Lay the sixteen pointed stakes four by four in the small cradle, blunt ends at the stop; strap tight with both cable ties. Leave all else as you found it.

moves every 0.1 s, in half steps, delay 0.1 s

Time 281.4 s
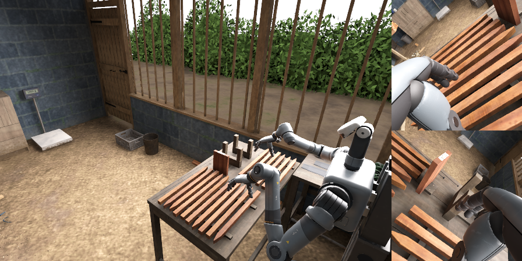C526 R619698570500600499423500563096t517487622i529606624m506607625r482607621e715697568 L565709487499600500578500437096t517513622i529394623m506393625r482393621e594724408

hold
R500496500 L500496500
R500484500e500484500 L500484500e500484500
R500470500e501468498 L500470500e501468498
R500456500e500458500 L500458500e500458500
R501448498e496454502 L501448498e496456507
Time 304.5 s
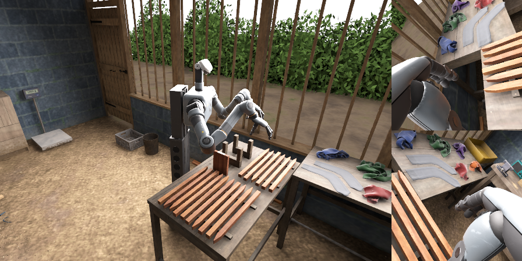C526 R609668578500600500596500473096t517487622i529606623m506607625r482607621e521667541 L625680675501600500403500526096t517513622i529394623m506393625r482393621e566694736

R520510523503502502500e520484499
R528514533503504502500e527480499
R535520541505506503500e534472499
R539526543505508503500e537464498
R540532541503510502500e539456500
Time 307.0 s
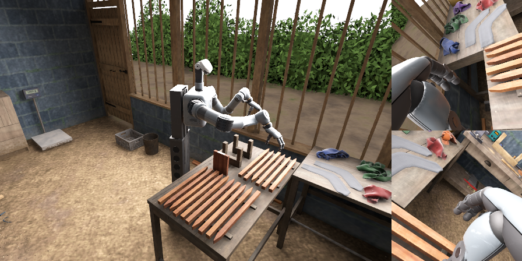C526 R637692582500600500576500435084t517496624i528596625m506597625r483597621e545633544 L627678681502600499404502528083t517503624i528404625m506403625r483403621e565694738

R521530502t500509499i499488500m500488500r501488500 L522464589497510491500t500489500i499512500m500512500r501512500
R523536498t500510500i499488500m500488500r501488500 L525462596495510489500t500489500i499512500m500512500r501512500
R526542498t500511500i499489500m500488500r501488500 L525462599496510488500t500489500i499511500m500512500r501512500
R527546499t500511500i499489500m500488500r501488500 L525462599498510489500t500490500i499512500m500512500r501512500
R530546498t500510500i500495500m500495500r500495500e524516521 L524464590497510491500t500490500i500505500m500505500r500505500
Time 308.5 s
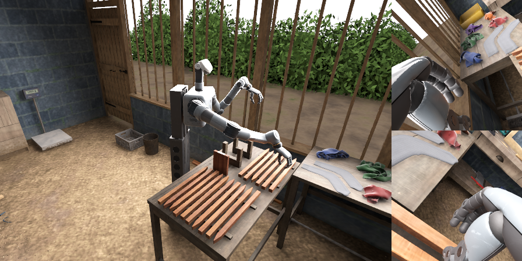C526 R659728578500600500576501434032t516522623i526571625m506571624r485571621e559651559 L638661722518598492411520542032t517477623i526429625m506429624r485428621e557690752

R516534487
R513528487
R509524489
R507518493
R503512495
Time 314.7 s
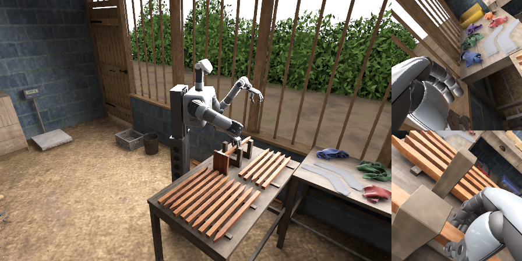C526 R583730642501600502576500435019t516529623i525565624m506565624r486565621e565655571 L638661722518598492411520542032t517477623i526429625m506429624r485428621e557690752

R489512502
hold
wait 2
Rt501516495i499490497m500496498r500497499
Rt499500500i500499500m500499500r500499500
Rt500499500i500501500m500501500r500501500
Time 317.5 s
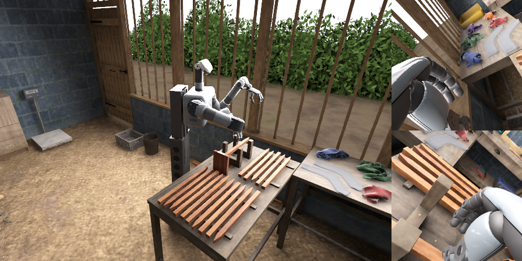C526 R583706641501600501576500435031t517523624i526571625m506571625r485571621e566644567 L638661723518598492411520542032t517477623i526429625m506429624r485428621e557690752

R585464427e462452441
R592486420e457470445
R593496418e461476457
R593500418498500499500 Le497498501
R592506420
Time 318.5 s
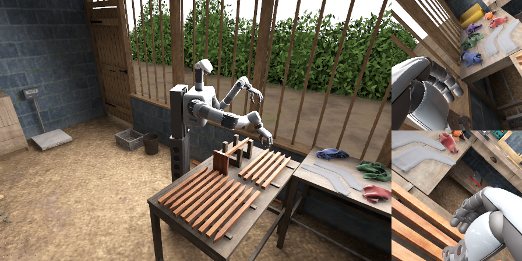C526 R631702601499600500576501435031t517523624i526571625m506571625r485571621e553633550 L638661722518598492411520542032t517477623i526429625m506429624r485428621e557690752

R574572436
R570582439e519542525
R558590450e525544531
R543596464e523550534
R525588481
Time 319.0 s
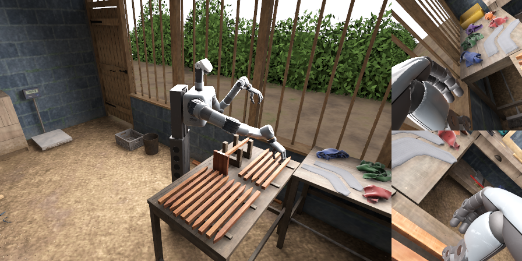C526 R650722583499600501575501434031t517523624i526571625m506571625r485571621e557643555 L638661722518598492411520542032t517477623i526429625m506429624r485428621e557690752

R509566494
R499544502498502499500
R498522503
hold
hold
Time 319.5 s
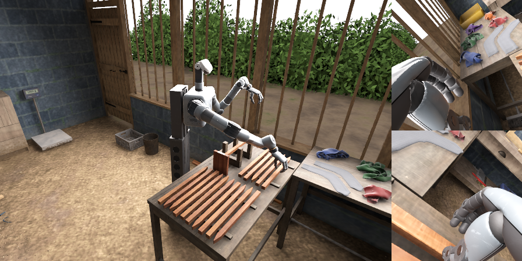C526 R654737580499600500575501434031t517523624i526571625m506571625r485571621e560652560 L638661722518598492411520542032t517477623i526429625m506429624r485428621e557690752

hold
hold
R494512506
R489526509
R491532506
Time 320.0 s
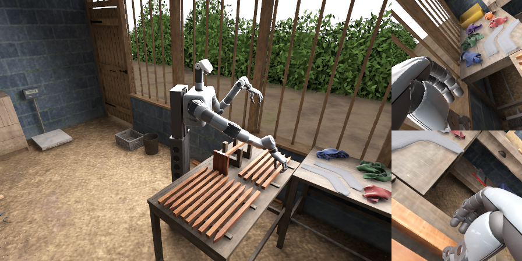C526 R653739581499600500575500434031t517523624i526571625m506571625r485571621e559653561 L638661722518598492411520542032t517477623i526429625m506429624r485428621e557690752

R499528502
R502516501
R500506500
hold
hold
Rt500506500i500495500m500494500r501494500
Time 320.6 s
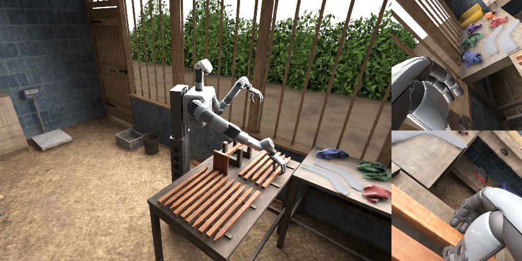C526 R652744582499600500575500434031t517523624i526571625m506571625r485571621e559656562 L638661722518598492411520542032t517477623i526429625m506429624r485428621e557690752

Ri499489500m500489500r501489500
Rt500506500i499490500m500494500r500495500
Rt500499500i500495500m500497500r500495500
Rt501516496i500495498m500497498r500498499
Rt503530489i499489495m500493496r500496499
Rt505538484i499483493m500491496r500495498
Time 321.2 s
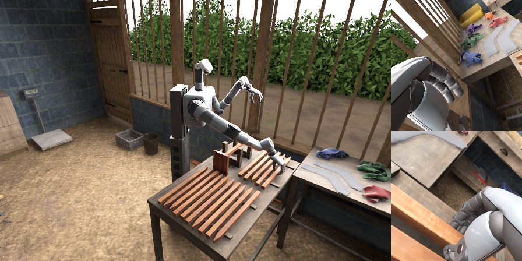C526 R652744582499600500575500434021t517526624i525563625m506563625r486563621e559656562 L638661722518598492411520542032t517477623i526429625m506429624r485428621e557690752

Ri499482493m500490496
Rt504536484i498480492m500488495r500494498
R500498500
hold
Rt504534486i498481493m500489496
R500486500
R499468502t504533487i499482493m500490496e496476488
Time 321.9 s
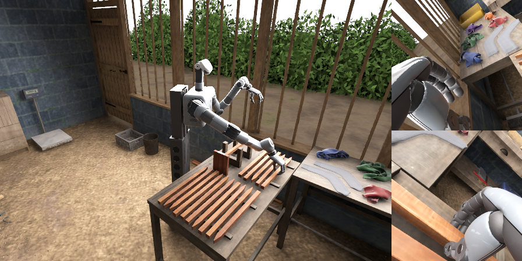C526 R652744582499600500575500434019t517529623i525564624m506564624r486563621e559656562 L638661722518598492411520542032t517477623i526429625m506429624r485428621e557690752

R494444506t504531487e497460479
R485420512t503530488i499483494
R473408523r500495498
R458406537m500491496
R446414548500498500500t503530489e481450471
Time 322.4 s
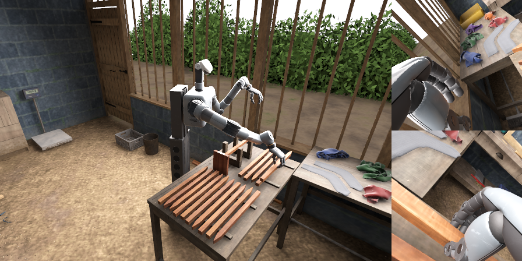C526 R649728584500600500575500434019t517528623i525564625m506564625r486563621e557647556 L638661722518598492411520542032t517477623i526429625m506429624r485428621e557690752

R440418554
R436422556
R435424557
R431432560e494466491
R428444565e500470500
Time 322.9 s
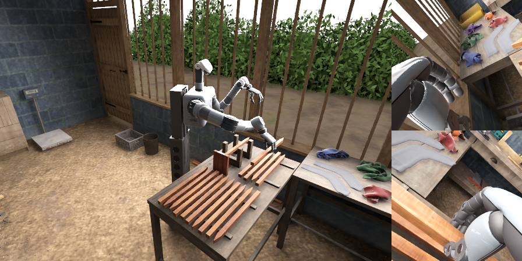C526 R633706598500600500576499435019t517528624i525564625m506564624r486563621e553636550 L638661722518598492411520542032t517477623i526429625m506429624r485428621e557690752

R420460572
R417478574502498501500
R415492576
R414498577e530510527
R414506577e536512539
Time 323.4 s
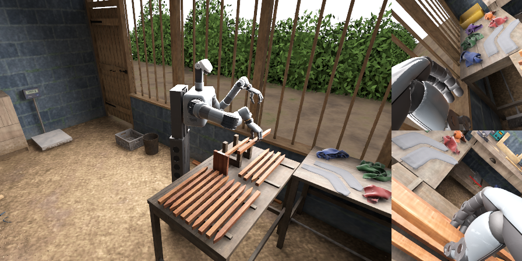C526 R612697617501600500576500435019t517528624i525564625m506564624r486563621e554633551 L638661722518598492411520542032t517477623i526429625m506429624r485428621e557690752

R415516576e537522542
R428538565
R447572546
R467590528
R481594514e508544524
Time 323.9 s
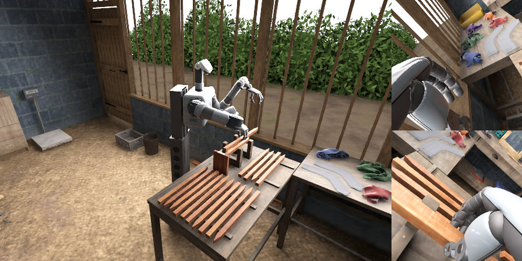C526 R592706635501600500576499435019t517528624i525564625m506564624r486563621e563642562 L638661723518598492411520542032t517477623i526429625m506429624r485428621e557690752

R491582506500498500500
R495560504
R496534502
R498514499
hold
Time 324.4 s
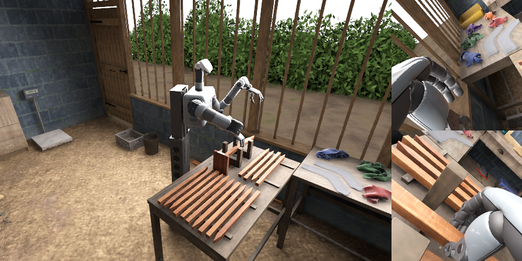C526 R589725637500600500577500436019t517528624i525564625m506564624r486563621e564651567 L638661722518598492411520542032t517477623i526429625m506429624r485428621e557690752

hold
hold
R497498501
R493498500500498500500t502530488m500491497r500497499
R489500498
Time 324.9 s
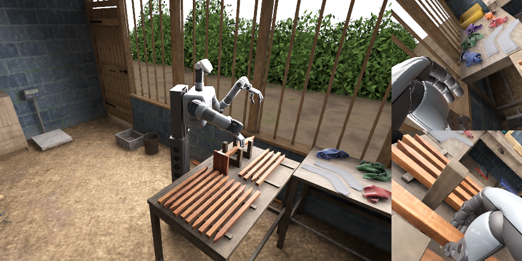C526 R589725637500600500577500436019t517528624i525564625m506564624r486563621e564651566 L638661722518598492411520542032t517477623i526429625m506429624r485428621e557690752

R488500497500498500500
R488502499501498498500
R490504501501498498500
R490504501
R493506500
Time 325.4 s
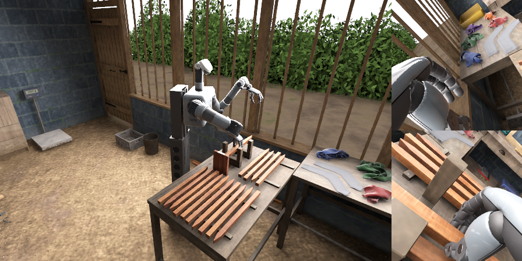C526 R586726636501600500578499437019t516528623i525564625m506564625r486564621e563652566 L638661722518598492411520542032t517477623i526429625m506429624r485428621e557690752

R497510501
R498512499
R498510499
R500498500
hold
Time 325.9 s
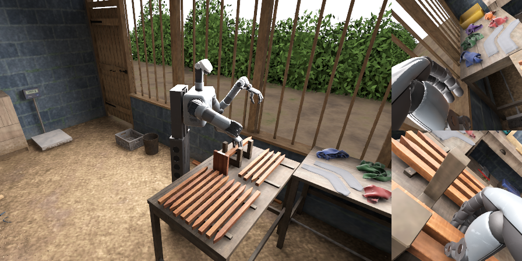C526 R585728637501600501578500437019t516529623i525564625m506564625r486564621e563653566 L638661722518598492411520542032t517477623i526429625m506429624r485428621e557690752

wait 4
Rt503529489
R498500499t501514496i499492497m500495498r500498499
R498500499501500503500t500499500i500501500m500500501r500501500
R497500501503500507500m500501500
R496502502508498510500t500499500i500501500m500502500r500502500
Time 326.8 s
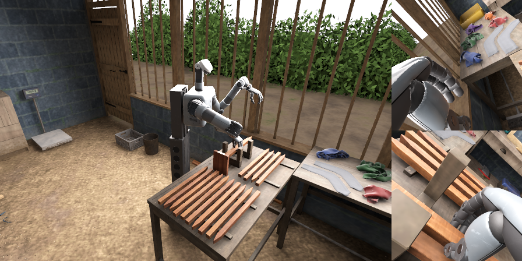C526 R585728637499600501578501437022t517527624i525565625m506565625r486565621e563653566 L638661722518598492411520542032t517477623i526429625m506429624r485428621e557690752

R496504502513498516500t500499500i500502500m500502499r500502500
R497506501517500521500t500497500i500503500m500503500r500504500
R500508500519500525500t500495500i501505500m500505500r500505500
R500510500521500526500i500505500m500505500
R501508498519500522500t500498500m500504499
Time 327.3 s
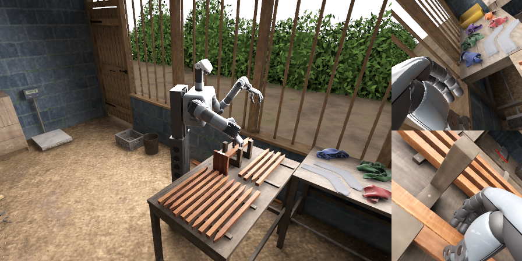C526 R584730637481597515576524440031t517523624i526571625m506570625r485570621e559652560 L638661722518598492411520542032t517477623i526429625m506429624r485428621e557690752

R502504497513500516500i500501500r500501500
R506500494
R507496493500500500500m500499500
R505476496494502494500i500498500m500498500e508482503
R503452499489502488500e514474507
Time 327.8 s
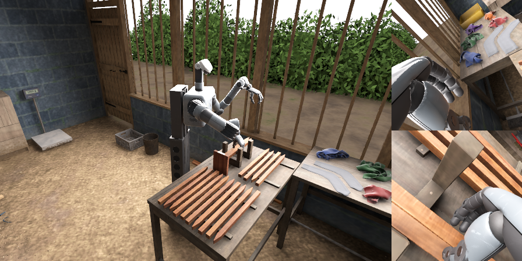C526 R585730636473594522573535442034t517522624i526573625m506573624r485571621e556651556 L638661722518598492411520542032t517477623i526429625m506429624r485428621e557690752

R499424502483502482500e519466511
R498402503481504478500e523460516
R511392495479504474500e523448516
R529398478478504476500
R557422459483502482500
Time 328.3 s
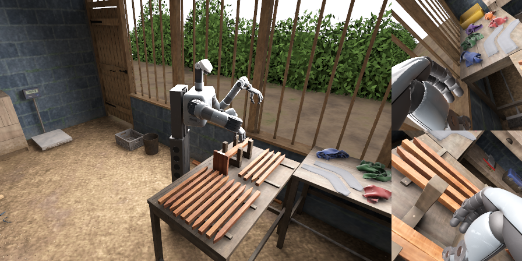C526 R588706635493600507576510436032t517522624i526571625m506571624r485571621e561641559 L638661723518598492411520542032t517477623i526429625m506429624r485428621e557690752

R579454440489502491500
R593478430e473466468
R595494427498500499500
R595502427
R592510427
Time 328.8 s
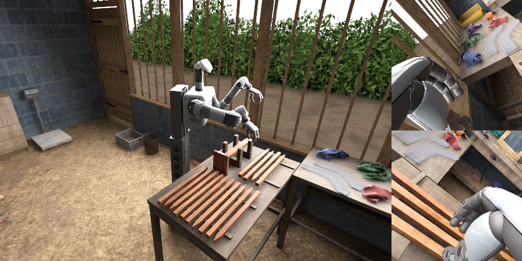C526 R610697618499600500576501435032t517522624i526571625m506571624r485571621e556631553 L638661722518598492411520542032t517477623i526429625m506429624r485428621e557690752

R591524429e491500492
R586540430499500497500
R581558434
R573574438
R561586445
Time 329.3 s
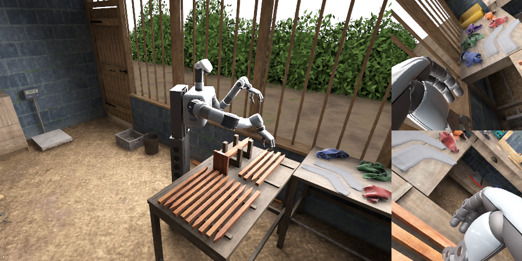C526 R634708599499600500575501434032t517522624i526571625m506571624r485571621e554634551 L638661722518598492411520542032t517477623i526429625m506429624r485428621e557690752

R552596455e512542518
R538600468
R526594479
R511578491
R501556498
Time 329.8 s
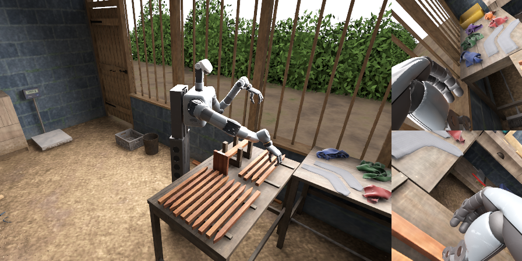C526 R646732589499600500575501434032t517522624i526571625m506571624r485571621e558646556 L638661722518598492411520542032t517477623i526429625m506429624r485428621e557690752

R497530501
R497510501
hold
hold
hold
R495516504
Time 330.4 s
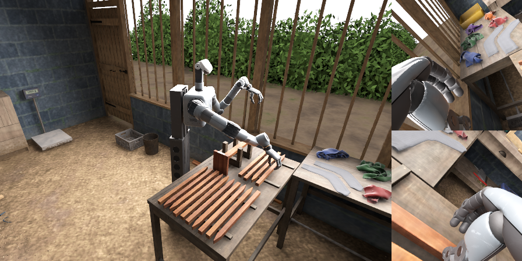C526 R646737589500600500575500434032t517522624i526571625m506571624r485571621e558651558 L638661722518598492411520542032t517477623i526429625m506429624r485428621e557690752

R493532507e503512509
R495536504
R502530497
R502518497
hold
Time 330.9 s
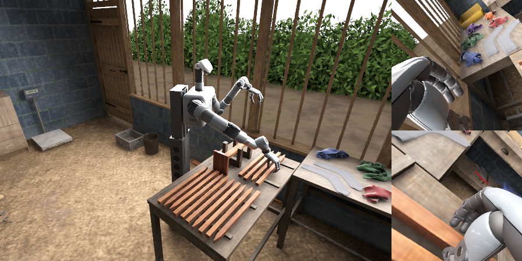C526 R645745589500600500575500434033t516522624i526571625m506571624r485571621e559654560 L638661722518598492411520542032t517477623i526429625m506429624r485428621e557690752

hold
Rt500503500i500497500m500498501r500497500
Rt500509500i499491500m500492501r501492500
Rt500507500i499494500m500495500r501494500
Rt501508498i500497499m500500499r500497500
Rt502519494i499492497m500499498
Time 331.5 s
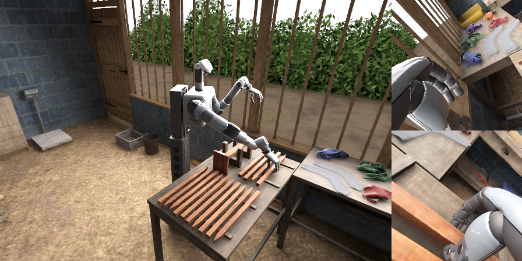C526 R645745589500600500575500434023t516526624i525565625m506566625r486565621e559654560 L638661722518598492411520542032t517477623i526429625m506429624r485428621e557690752

Rt504531487i499485494m500495497r500496499
Rt504530487i499482493m500493497r501493498
Rt504532487i498478492m500490497
Rt504531487
R500498500
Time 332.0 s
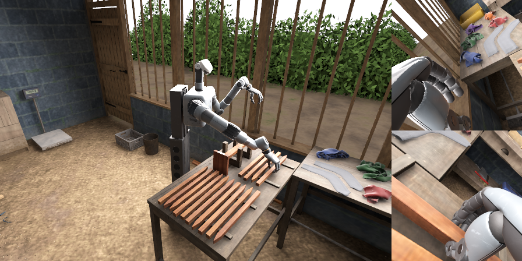C526 R645745589500600500575500434019t517531622i525566624m506566623r486565621e559654560 L638661722518598492411520542032t517477623i526429625m506429624r485428621e557690752

R500494500
R500478500
R499456502
R493430507e496460481
R483410515e493444474
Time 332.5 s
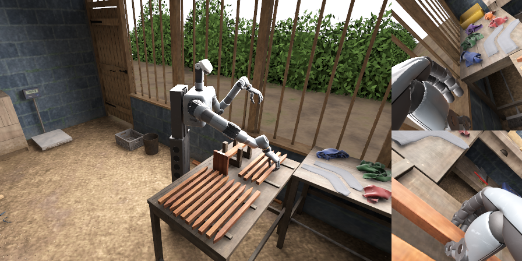C526 R645740589500600500575500434019t517530623i525565624m506565624r486565621e558652559 L638661722518598492411520542032t517477623i526429625m506429624r485428621e557690752

R472398524
R460400534
R453402541
R447406546e490454486
R441414552e492456490 Le498498499
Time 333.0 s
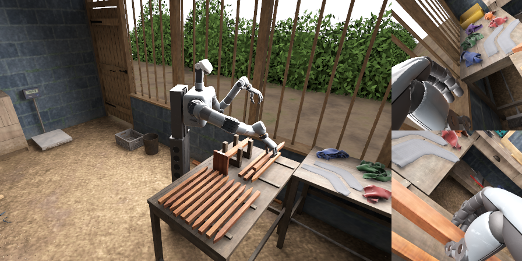C526 R637715596500600500576500434019t517530623i525565624m506565624r486565621e555639552 L638661722518598492411520542032t517477623i526429625m506429624r485428621e557690752

R435424557e496462492
R425448565501498503500e499478497
R420466569e507486507
R414484575e517496514
R411498575499498502500
